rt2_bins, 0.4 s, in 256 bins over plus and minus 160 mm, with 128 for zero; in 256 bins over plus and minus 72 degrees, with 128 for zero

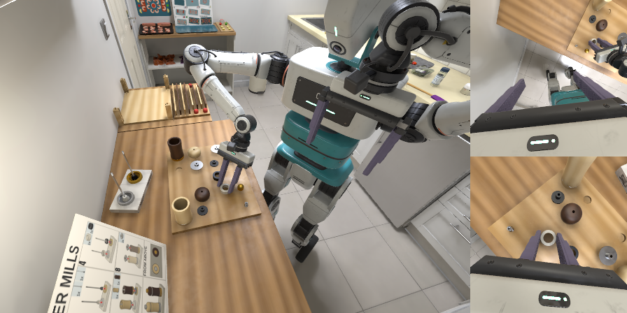R 417 -152 41, 43 6 -90, 15 -99 1, 41. L 346 139 382, 0 0 -100, 0 -100 0, 128. Base. Camera 774 202 719, -53 -46 -71, -69 73 4

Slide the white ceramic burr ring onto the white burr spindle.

0 130 126 140 128 128 128 196 128 128 128 128 128 128 0 128 128 128
